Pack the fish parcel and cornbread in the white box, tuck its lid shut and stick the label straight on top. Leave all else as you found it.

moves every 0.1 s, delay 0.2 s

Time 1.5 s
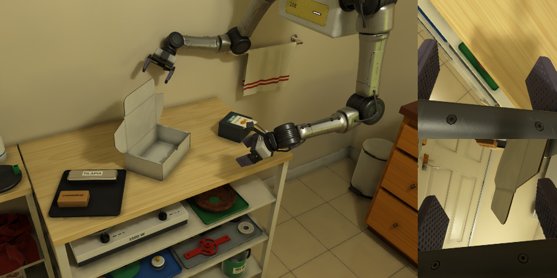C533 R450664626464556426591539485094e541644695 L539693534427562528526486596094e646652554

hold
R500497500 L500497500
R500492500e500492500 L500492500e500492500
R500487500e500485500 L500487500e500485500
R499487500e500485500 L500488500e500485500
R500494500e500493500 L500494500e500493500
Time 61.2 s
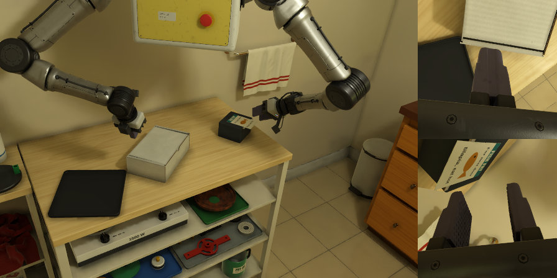C533 R558691601427555541431441458041e611618518 L444679535511591541595503469000e363609524

R503507501491506508500
R505511502485510512500
R507513502481513516500
R508514502479514518500
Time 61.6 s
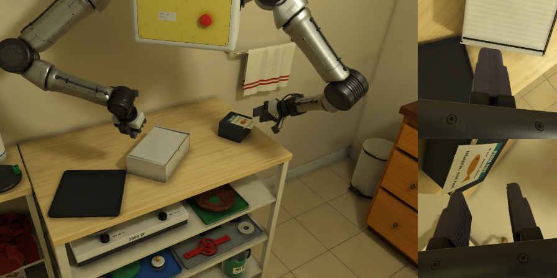C533 R559693602425553541434432468041e611619519 L444679535511591541595503469000e363609524

R508515502479514518500
R505516504480513516500
R501516505483511514500
R494513507490507508500
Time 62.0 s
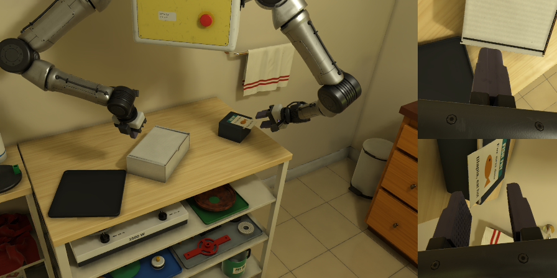C533 R563699603421545542452412505041e607624522 L444679535511591541595503469000e363609524

R487510508
R485505508
R487501507500500500460
R490500505
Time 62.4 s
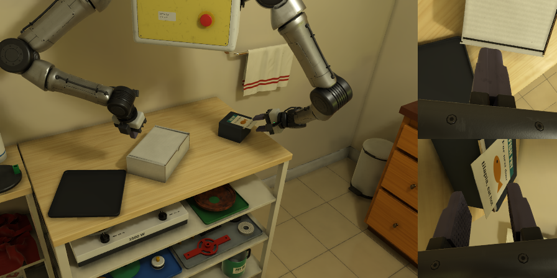C533 R559704606420542543463409520041e603628526 L444679535511591541595503469000e363609524

R492500504
R496500502
hold
R500500500
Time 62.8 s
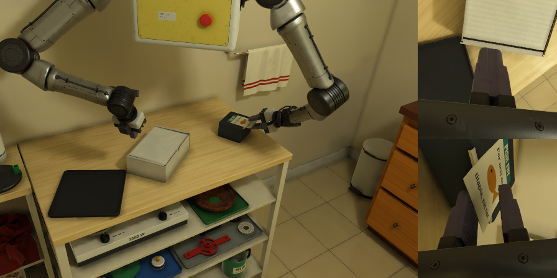C533 R555704608420542543463409520021e601630528 L444679535511591541595503469000e363609524

hold
hold
hold
R500497500
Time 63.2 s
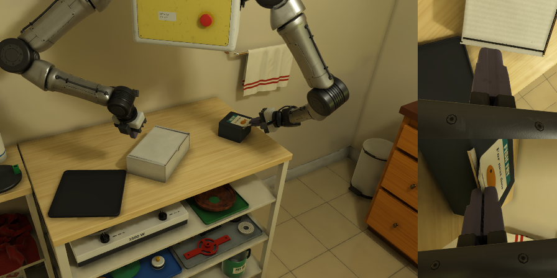C533 R555704608420542543463409520000e601630528 L444679535511591541595502469000e363609524

R500494500
R499490501
R499485501
R498478501
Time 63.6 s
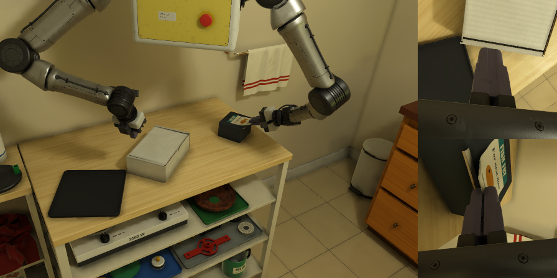C533 R555703608420542543463409520000e602629528 L444679535511591541595502469000e363609524

R498473501
R496468502e516485495
R494467501
R485471495
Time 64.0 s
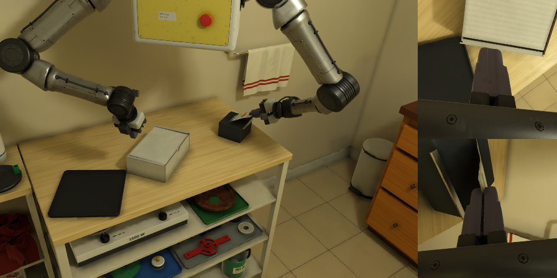C533 R554692609420543543462410520000e608625526 L444679535511591541595502469000e363609524

R475478489500499500500
R463489480500498500500
R455498474500497500500
R451502471500497501500
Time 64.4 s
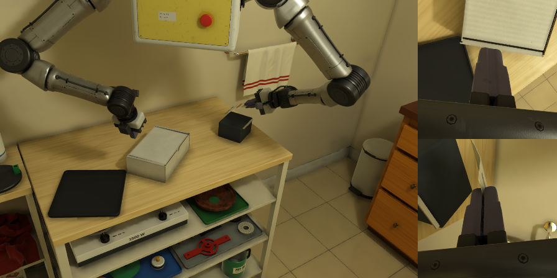C533 R546681606420543542462410520000e614618524 L444679535511591541595502469000e363609524

R451502471500497501500
R452502471500497500500
R452502471500497500500e489511503
R452502471500497500500e483514498
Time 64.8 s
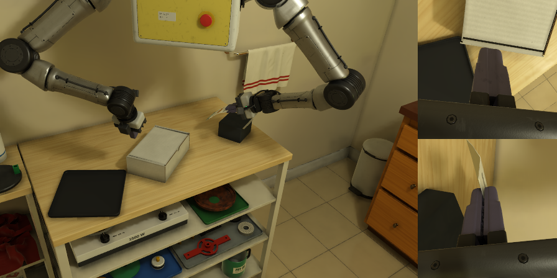C533 R525682593418542538462409518000e611621523 L444679535511591541595503469000e363609524

R451502471500497500500e472518486
R451502471500497500500e462519474
R451502471500497500500
R452502471500497500500
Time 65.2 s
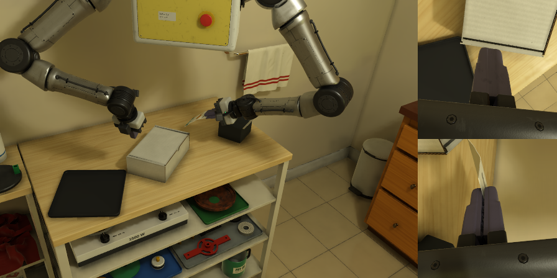C533 R503683580416542535461409516000e603627521 L444679535511591541595503469000e363609524

R452503471500497500500
R452503471500497499500
R454502472500497499500
R462502477500498500500
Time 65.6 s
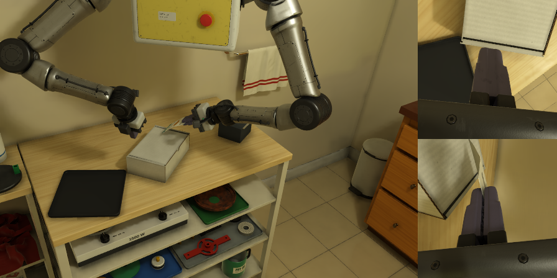C533 R482684568415542531460409515000e584633508 L444679535511591541595503469000e363609524

R473501484500498500500e479502492
R487500492
R496500497
hold
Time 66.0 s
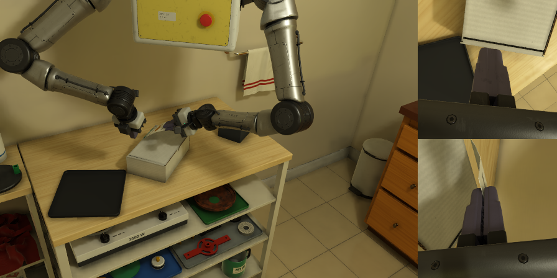C533 R467684559414543529460410513000e568634500 L444679535511591541595503469000e363609524

hold
R501504500 L502503509
R501509500 L505507519
R501514501 L509512531
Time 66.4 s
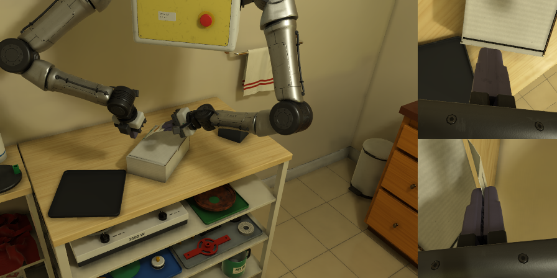C533 R467684558414543529460410513000e567634499 L444680535511591541595502469000e363609524

R501516500 L510515538
R504517499 L511516542
R505518499 L511516542
R506518498 L511517536
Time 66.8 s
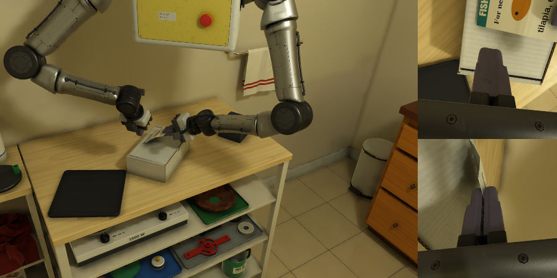C533 R467691558414543529460410513000e569637504 L447685550511591541595503469000e365614529

R505518499500500500512 L509519529
R505518498 L508522522
R504515499 L507523517
R503508499 L504521509500501500500
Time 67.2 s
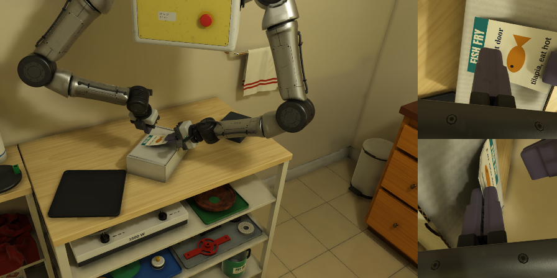C533 R470699558414543529459410513000e574639513 L452693564511591541595503469000e370622536

R501501499 L501518502
R500497499 L500514499
L500510499
L500505500
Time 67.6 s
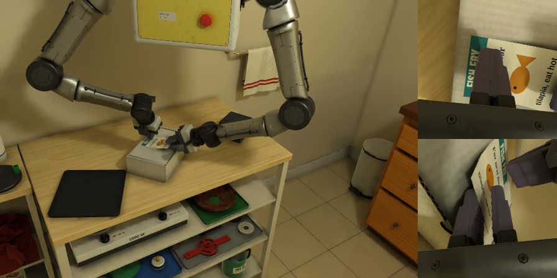C533 R471701557414543529459410513012e577641520 L453702568511591541595503468000e374627539

L500502500
hold
R500499500
hold
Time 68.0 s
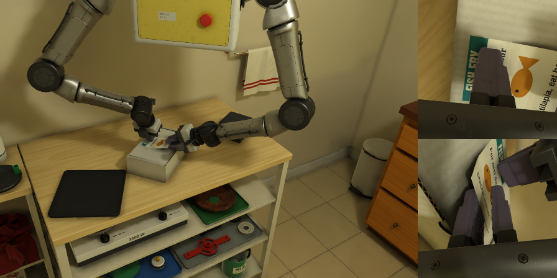C533 R471701557414543529459410513012e577640519 L453704568511591541595503468000e375627539

hold
R505499498 L500495500
R512497496 L503489499
R520494495 L517491494
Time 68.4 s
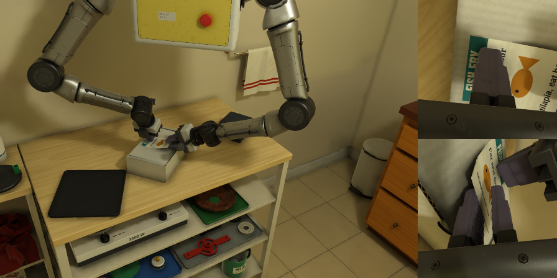C533 R471701557414543529460410513012e577640518 L453704568511591541595503468000e375628539

R525489496 L530498490
R531479500 L524508492
R532470505500500500540e528479483 L509514498
R529464510500500501540e525478482 L500511500
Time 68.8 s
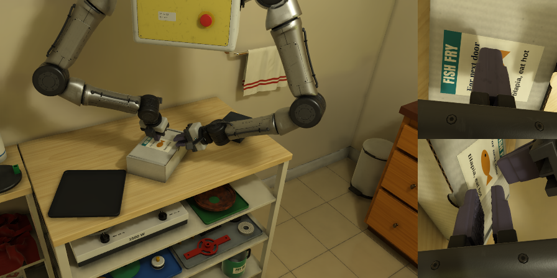C533 R480697556414543529459410513012e584637518 L462701565511591541595502468000e379630537

R528463512500500501540e521478483 L499503501
R522470509500500500540e516483487 L499496500
R515478507500500500540 L502490499
R506488504500500500540 L518490494
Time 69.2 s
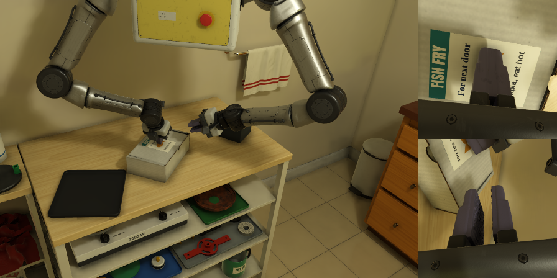C533 R493682559414543528460410513017e595627510 L462704565511591541595503468000e382632536

R502496501500500500540 L532497490
R501500500500500500540 L526507492
R499500501500500500540 L509514497
R498500501500500501536 L499511500
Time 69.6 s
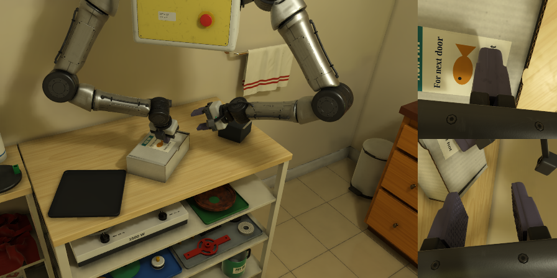C533 R496677561414543528459410514053e598624507 L471702562511591541595502468000e387634534

hold
hold
R500500499
hold
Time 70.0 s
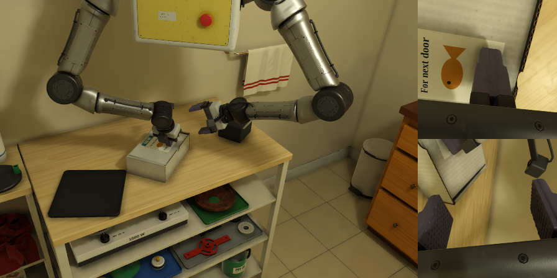C533 R496677561414542528460409513089e599624508 L472704562511590541595503468000e390635534

hold
L499497500
L499490499500500501540
L498478497500500500540
L495470494500500500540
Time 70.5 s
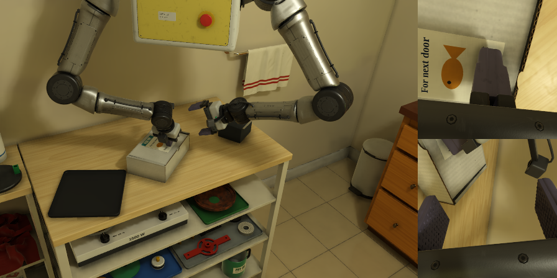C533 R496677561414542528460409514094e599624508 L472704562511591541595503468000e390635534

L489464487500500500540
L484461479500500500540
L481461475500500500540
L482462476500500500540
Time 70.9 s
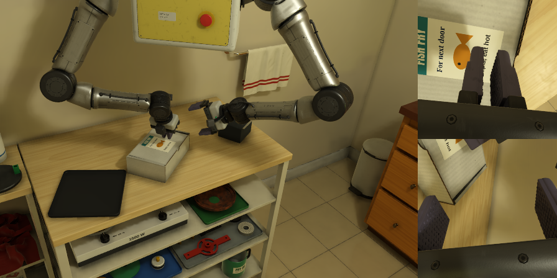C533 R496677561414542528460409514094e599624508 L469692559511591541595503468016e385632531

L486469481500499500540
L489478486501499500540
L494488493501500500540
L498496497500500500533
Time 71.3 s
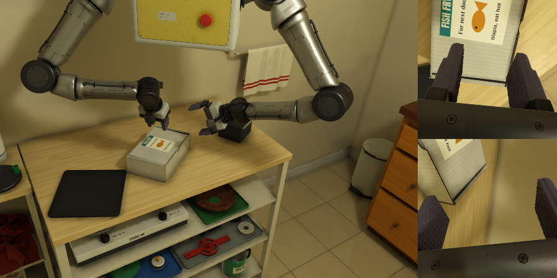C533 R496677561414542528460409514094e599624508 L463677550511591540595503468048e376623525

L501500500500500500500
hold
hold
L502509506500500499500
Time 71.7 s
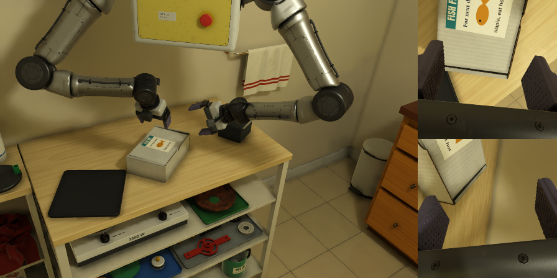C533 R496677561414542528460409514094e599624508 L461673547511591541595503469088e375621524

L504518513499500498500
L505528522499500497500
L506535526498500496500
L507539529498500495500
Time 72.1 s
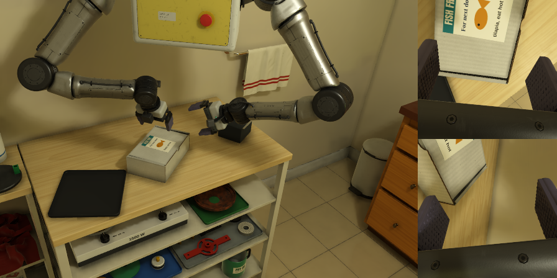C533 R496677561414542528460409514094e599624508 L461677550512591541595501469094e375623526

L507538528499500496500
L505532520499500497500
L502526510499500498500
L500521503
